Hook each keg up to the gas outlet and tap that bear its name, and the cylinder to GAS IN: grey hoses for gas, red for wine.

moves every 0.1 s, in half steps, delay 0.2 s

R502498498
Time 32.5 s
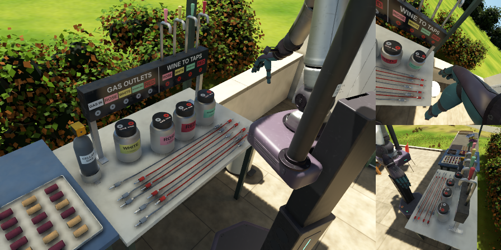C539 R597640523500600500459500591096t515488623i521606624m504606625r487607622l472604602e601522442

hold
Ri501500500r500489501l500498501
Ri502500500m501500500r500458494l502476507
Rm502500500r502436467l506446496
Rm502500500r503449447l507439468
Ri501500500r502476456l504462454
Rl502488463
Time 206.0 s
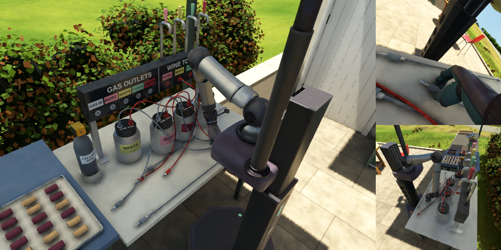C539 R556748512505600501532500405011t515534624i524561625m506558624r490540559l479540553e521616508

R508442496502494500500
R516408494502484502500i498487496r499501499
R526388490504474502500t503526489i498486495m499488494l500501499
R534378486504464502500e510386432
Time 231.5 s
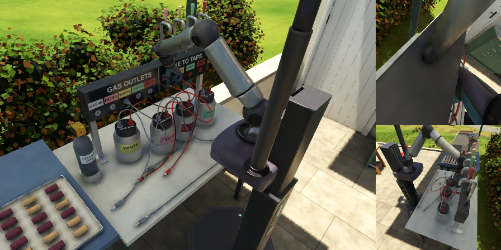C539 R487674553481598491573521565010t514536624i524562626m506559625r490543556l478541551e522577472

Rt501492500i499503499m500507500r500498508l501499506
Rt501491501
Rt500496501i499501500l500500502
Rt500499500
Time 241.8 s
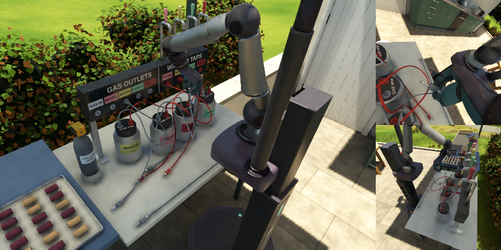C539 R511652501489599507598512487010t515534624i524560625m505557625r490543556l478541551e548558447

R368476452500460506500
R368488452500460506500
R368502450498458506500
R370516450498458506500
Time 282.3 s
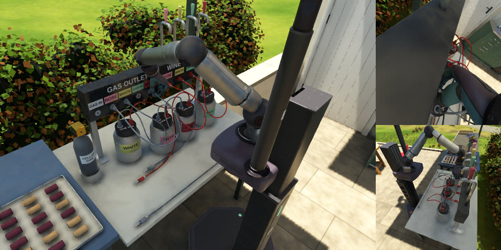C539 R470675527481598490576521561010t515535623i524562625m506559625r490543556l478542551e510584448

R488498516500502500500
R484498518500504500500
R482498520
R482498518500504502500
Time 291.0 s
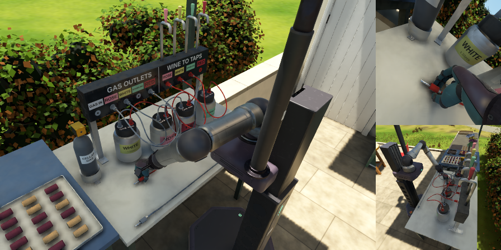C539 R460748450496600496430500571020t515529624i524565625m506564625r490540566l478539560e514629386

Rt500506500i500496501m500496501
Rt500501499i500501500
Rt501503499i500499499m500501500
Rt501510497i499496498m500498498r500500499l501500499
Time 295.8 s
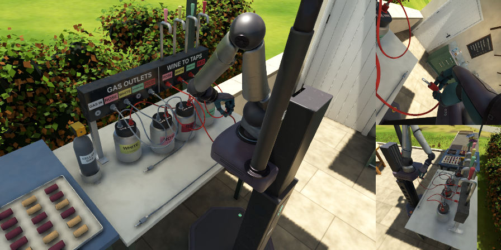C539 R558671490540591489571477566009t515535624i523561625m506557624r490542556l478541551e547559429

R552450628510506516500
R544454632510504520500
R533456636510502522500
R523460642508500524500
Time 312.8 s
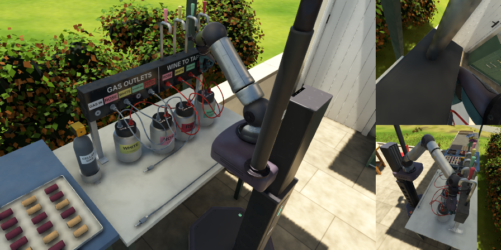C539 R533674602480598498571516569006t507538622i524559624m506559625r490542556l478541551e533587499

R494504506
hold
hold
hold
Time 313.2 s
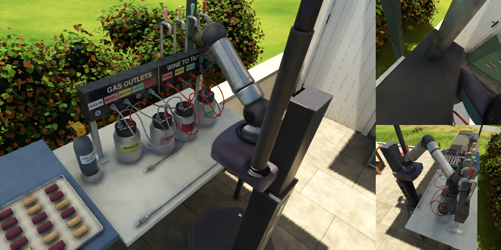C539 R533674602480598498571516569006t507537623i523558624m505557624r490543556l478542551e533587500

R490502504
R488502506t514524490m500490495
R486502506
hold
hold
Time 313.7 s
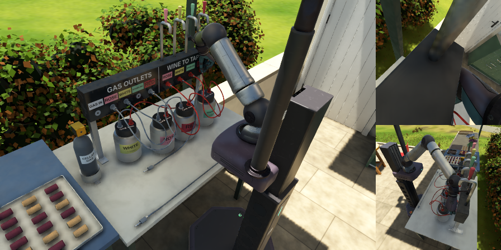C539 R533674602480598498571516569006t507537623i523558624m505557624r490543556l478542551e533588500

R488502506t515525490
hold
hold
R484504508
R478504508
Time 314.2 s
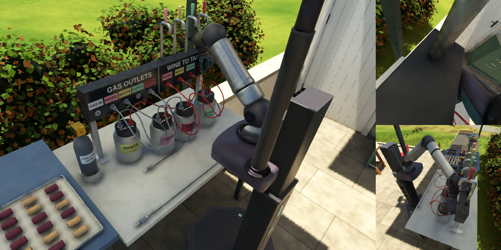C539 R533674603480598498571516568006t507537623i523558624m505557625r490543556l478542551e533588500

Rt511524491
R478504508
hold
R480504508
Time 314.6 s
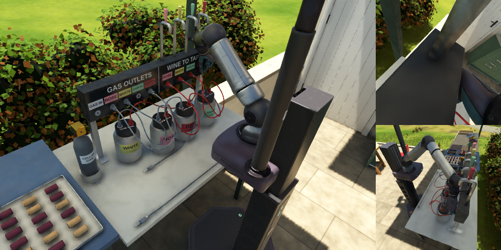C539 R532675603480598498572516568006t506537623i523558624m505557625r490543556l478542551e532589501

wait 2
R486504502
R490504498
R490504496
R490504498
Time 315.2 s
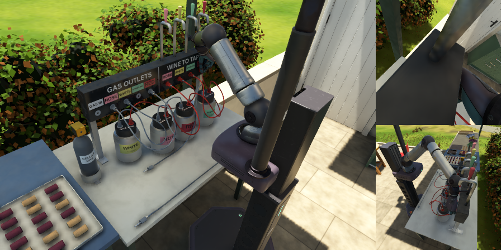C539 R532675603480598498572516568006t506537623i522558624m505557625r490543556l478542551e532589501

hold
hold
R500500500500500500500
hold
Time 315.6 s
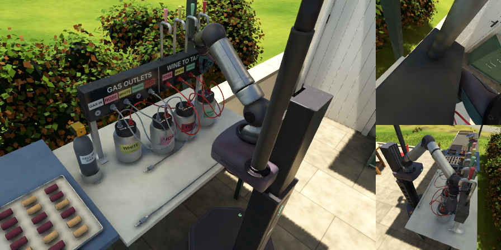C539 R532675602480598498571516568005t506537623i523558624m505557625r490543556l478542551e532588500

hold
hold
R502498498500500500500
hold
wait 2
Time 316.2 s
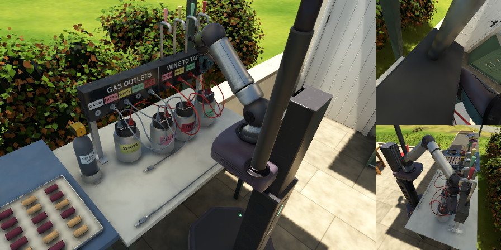C539 R533675602480598499572516568005t506537623i523558624m505557625r490543556l478542551e532587500

hold
R502498498
hold
hold
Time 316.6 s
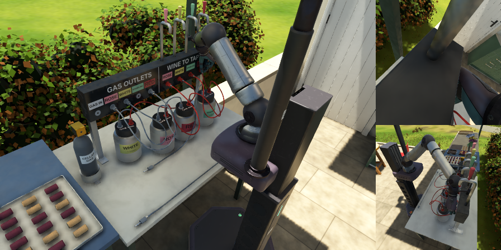C539 R533675602480598499572516568005t506537623i523558624m505557625r490543556l478542551e532587500

hold
Rt506514496i499493498m501494497
Rt501502500i500499500m500499500
Rt500498500i500502500m500502500
Rt500496500i500504500m499503500
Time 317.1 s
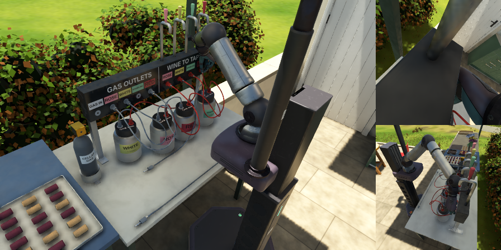C539 R533675602480598499572516568006t506537623i524558624m505558625r490543556l478542551e533587499

Rt502492500i500507500m500506500r500499501l500499501
Rt507492501i500509501m501506500r500499502l500500503
Rt507495501i500509501r500498506l500499504
Rt506498501i500507501m501502500r500499504l501497504
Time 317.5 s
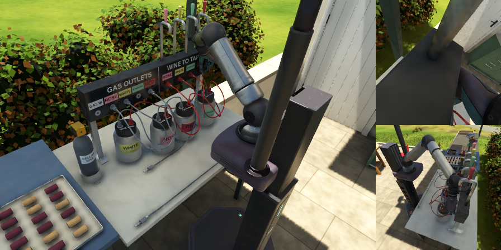C539 R533674602480598498572516568017t507531623i524563624m505562625r490542556l478541552e533587499

Ri500505500r500498504l501498505
Rt502500500r500498503
Ri500498500r500499503
Rl500500502
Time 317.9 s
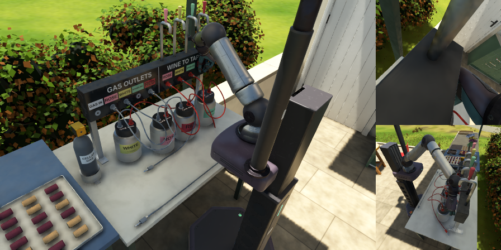C539 R533674602480598498572516568026t513527624i524571625m506565625r490541561l478539556e533587499

Ri500497500r500500502
Ri500498500r500500502
hold
Rr500501501
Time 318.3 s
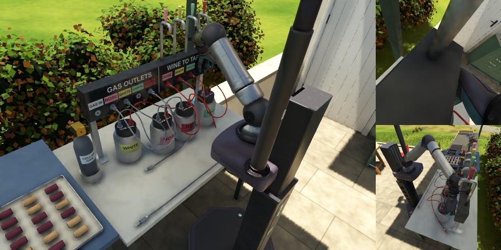C539 R533675602480598498572516568025t514528624i524570625m506565625r490539564l478539559e533587499

hold
R500500498498498500500
hold
hold
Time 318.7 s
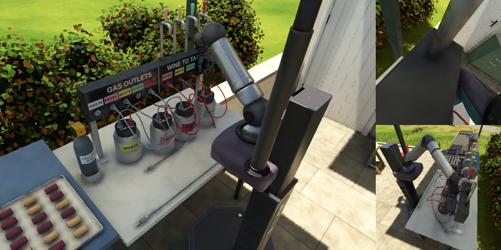C539 R533675602480598498572516568024t514528624i524568625m506565625r490540566l478539560e533587499

hold
hold
R512498492492496494500
R522500488488494488500
R522500488488494488500i500499500
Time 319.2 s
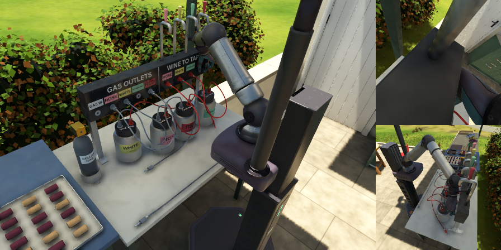C539 R533675602480598497571516569024t514528624i524568625m506565625r490540566l478539560e533587500

Ri500497500
hold
R504498498
hold
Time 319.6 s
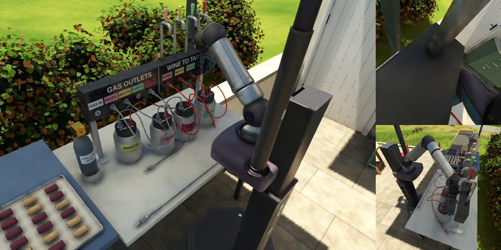C539 R536675600486599491570516570024t514528624i524567625m506565625r490540566l478539560e533588501

hold
R502498498t501503500i500495500m500496500
hold
Rt500504500i500495500m500495500
Rt500503500i500494500m500495500
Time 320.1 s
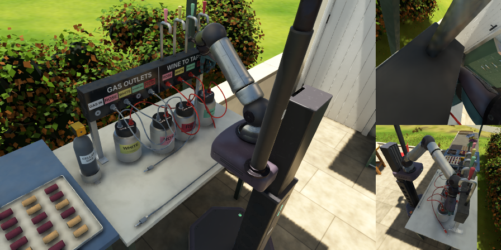C539 R536675600486599491570516570018t515530624i524562626m506563625r490540566l478539560e533588501

Rt500503500i500495500m500495500
Rt500503501i500494500m500495500
Rt500503501i500494500m500495500
Rt500504500i500494500m500495500
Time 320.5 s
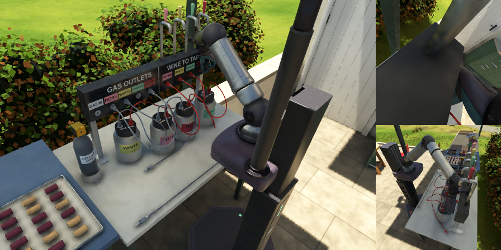C539 R536675600486599491570516570009t515533624i524557626m506557625r490540566l478539560e533588501

Rt500506500m500495500
Rt500506500
Rt500505500
Rt500504499i500498499m500498499
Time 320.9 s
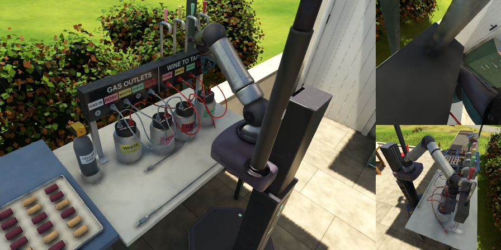C539 R536675600486599491570516570000t515539625i524550626m506551625r490540566l478539560e533588501

Rt501511496i499495498m500495498r500500498l501500498
Rt502519492i497491496m499491495r500500497l501500497
Rt502515494i498493497m500493496
Rt501506498i499497499m500498499r500500497l501500497
